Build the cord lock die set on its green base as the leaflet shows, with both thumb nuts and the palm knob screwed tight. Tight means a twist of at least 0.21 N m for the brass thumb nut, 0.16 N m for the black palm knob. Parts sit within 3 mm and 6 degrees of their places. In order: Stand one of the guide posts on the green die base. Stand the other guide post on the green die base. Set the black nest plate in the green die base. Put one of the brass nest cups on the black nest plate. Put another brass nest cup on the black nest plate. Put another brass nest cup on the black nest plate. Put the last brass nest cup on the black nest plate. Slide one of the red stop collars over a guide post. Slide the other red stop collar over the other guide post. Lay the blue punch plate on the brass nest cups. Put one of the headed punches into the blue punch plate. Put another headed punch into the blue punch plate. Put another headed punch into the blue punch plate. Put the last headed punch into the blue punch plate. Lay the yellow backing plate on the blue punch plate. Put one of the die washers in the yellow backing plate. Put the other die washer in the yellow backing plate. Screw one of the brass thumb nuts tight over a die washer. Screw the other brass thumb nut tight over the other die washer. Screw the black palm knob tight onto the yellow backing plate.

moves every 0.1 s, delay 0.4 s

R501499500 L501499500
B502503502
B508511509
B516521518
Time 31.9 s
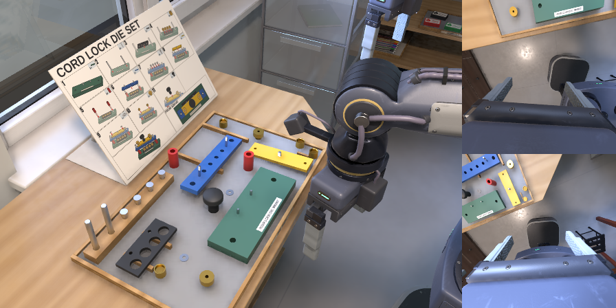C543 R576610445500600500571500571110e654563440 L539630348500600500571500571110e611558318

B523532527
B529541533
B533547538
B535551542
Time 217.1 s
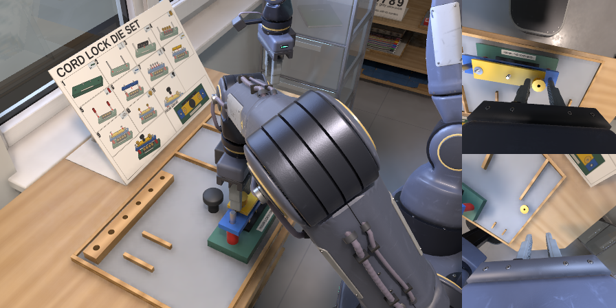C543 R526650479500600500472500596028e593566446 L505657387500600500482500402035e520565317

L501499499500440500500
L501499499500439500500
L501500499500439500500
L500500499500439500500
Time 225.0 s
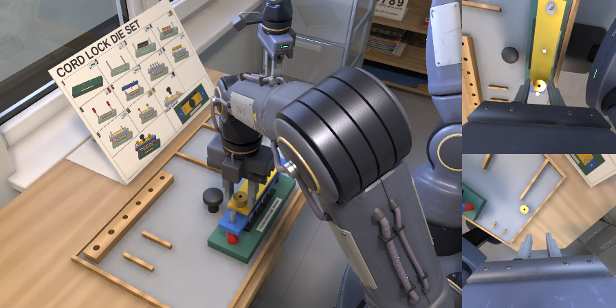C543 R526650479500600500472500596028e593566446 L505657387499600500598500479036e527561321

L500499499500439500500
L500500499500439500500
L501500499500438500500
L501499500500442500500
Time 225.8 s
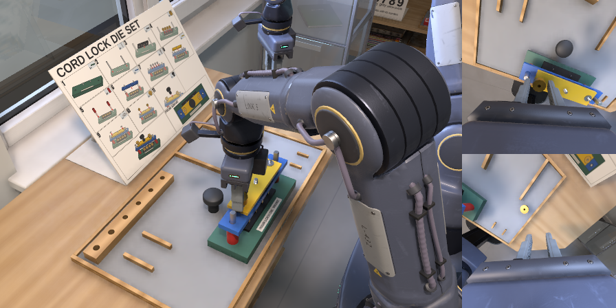C543 R526650479500600500472500596028e593566446 L505657387500600500500500600036e535559326

hold
L500500499501500500493
hold
L500500499500500500493
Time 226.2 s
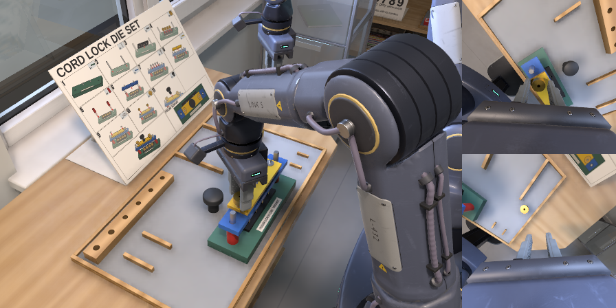C543 R526650480500600500472500596028e593566446 L505657387500600500456500590036e537558327

hold
L500500499500508500493
L500500499500521500500
L501500499500537500500
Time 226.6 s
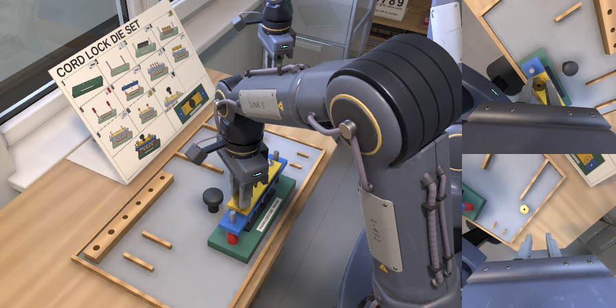C543 R526650480500600500472500596028e593566446 L505657387500600500456500590026e537558327

L501500499500550500500
L501500499500558500500
L500500499500560500500
L500500499500560500500
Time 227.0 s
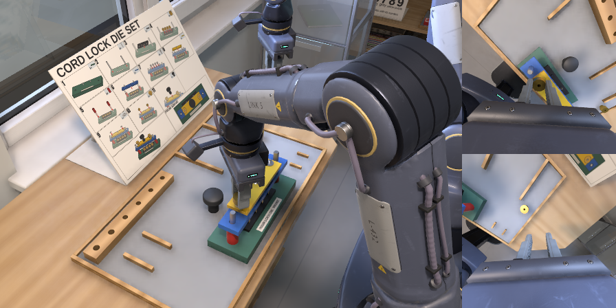C543 R526650480500600500472500596028e593566446 L505657387500600500484500599026e535558326

L500500499500561501500
L501500499500560501500
L501500499499561501500
L500500499499562500500
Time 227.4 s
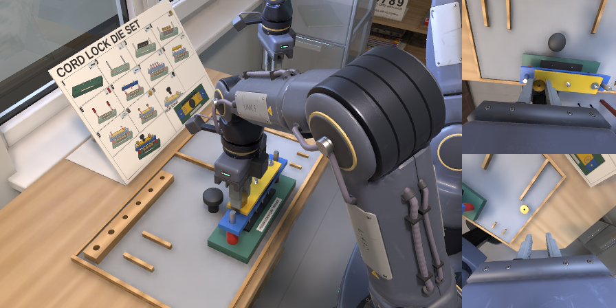C543 R526650480500600500472500596028e593566446 L505657387500600500566500575026e531560323

L500500499500562500500
L501500499500561500500
L501500499500560500500
L501500499500561500500
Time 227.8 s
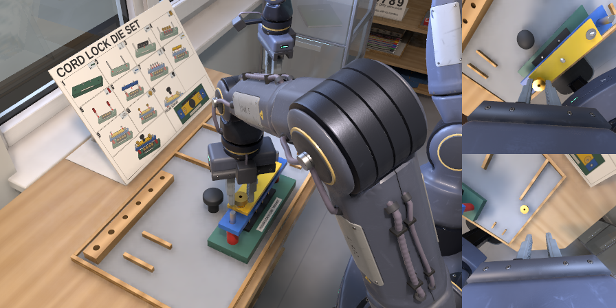C543 R526650479500600500472500596028e593566446 L505657387500600500600500497026e527561321

L501500499500561500500e493505497
L501500499500561500500
L501500499500562500500
L501500499500561500500
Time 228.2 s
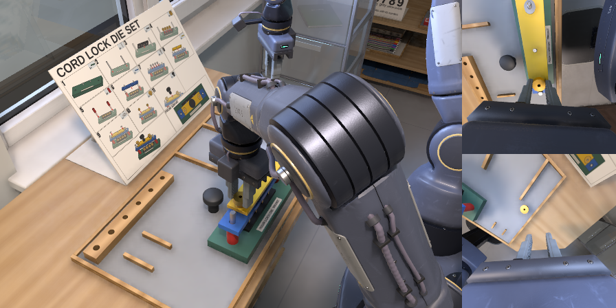C543 R526650479500600500472500596028e593566446 L505657387500600500560500420026e523563318

L501500499500560500500
L501500499500556500500
L500500499500545500500
L500500499500529500500
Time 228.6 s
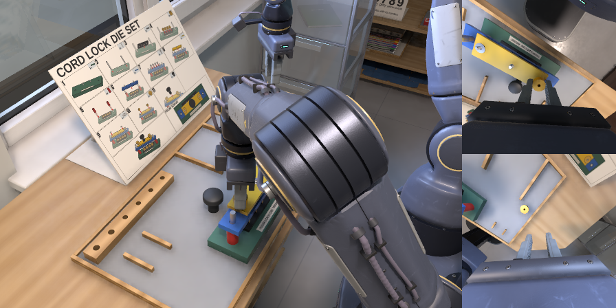C543 R526650479500600500472500596028e593567446 L505657387499600500476500403026e519566316

L500500499500513500500
hold
hold
L501500499500500500514
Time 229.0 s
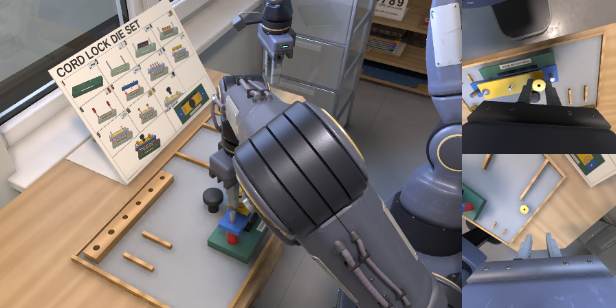C543 R526650480500600500472500596028e593567446 L505657387500600500421500438026e516568315

L501500499500500500510
hold
hold
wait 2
R501500499500499500513 L500498500
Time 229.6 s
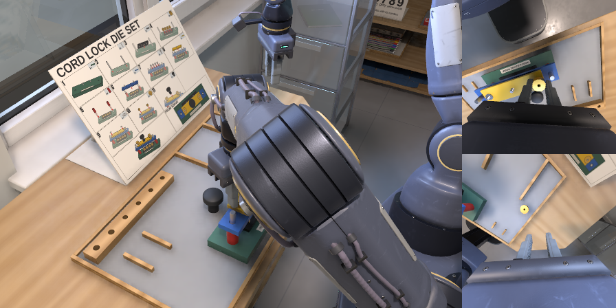C543 R526650479500600500472500596028e593567446 L505657387500600500419500441030e515568315

R500501497500496500500 L500492500
R497505493500491500500 L501485499500499500500
R493514485500479501500 L499482497500497500500
R489524478500466501500 L496482495500492500500
R486534474501460500500 L488489489500481500500
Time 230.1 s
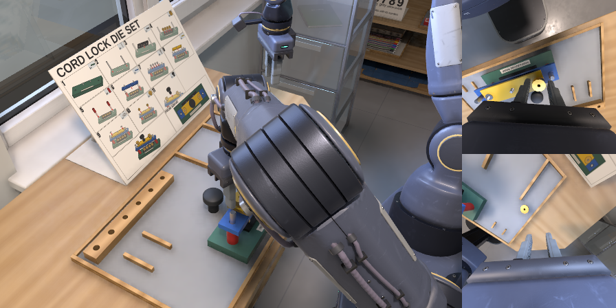C543 R526650479500600500469500595028e593567446 L505656387500600500419500441036e516568315

R486541474501459500500 L481495482500470500500
R489540479500468500500 L476499478500462500500
R495532488500481500500 L474500477500460500500
R498521494500491501500 L473500476500458500500
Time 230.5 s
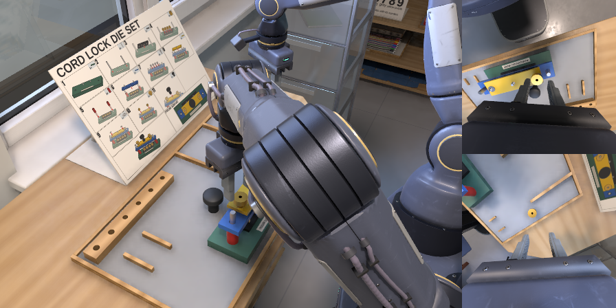C543 R522660471500600500433500574041e590569448 L503650385500600500428500430036e519566312

R500511498 L473499474500457500500
L475499475500458501500
L474499475500458501500
L473500476500458500500
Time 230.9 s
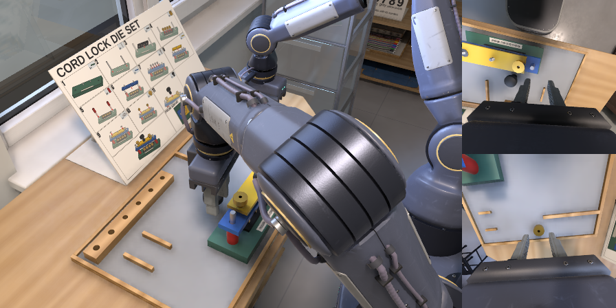C543 R519674465500600500412500547041e583573451 L492650375500600500479500402036e522565307

L473500476500458500500
L473499476500457500500
L474499476500458500500
L474499475500458500500
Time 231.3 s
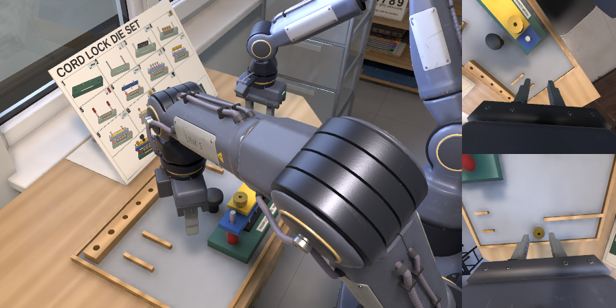C543 R519675465499600500412500547041e583573452 L480650365500600500540500408036e524564305

L474499476499459500500
L475499477499460500500
L478500480500465500500
L486500486500476501500
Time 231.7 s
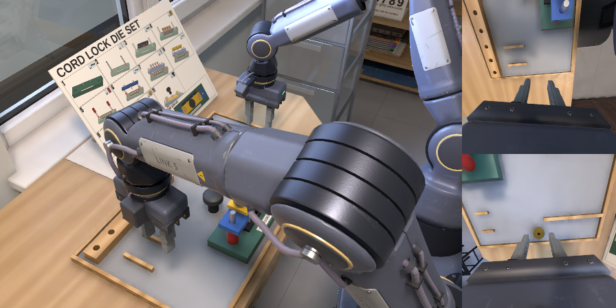C543 R518675465499600500412499548041e583573452 L469649355500600501586500449036e523564304

L492499492500486501500
hold
L500499499500499500500
L501500499500500500500
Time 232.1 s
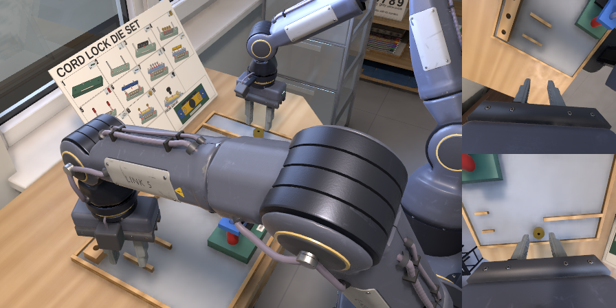C543 R518675465499600500412499548041e583573452 L460650346500600500600500497036e521565304

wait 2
L501499500
hold
R501500500 L501499501
hold
